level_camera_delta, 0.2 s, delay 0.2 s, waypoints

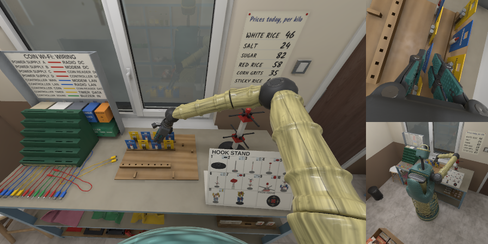R -166 648 615, -47 88 3, 0 -4 100, 18. Base. Camera 771, 0 63 78, 100 0 0

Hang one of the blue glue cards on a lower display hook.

R500505500500500500500 B500500500
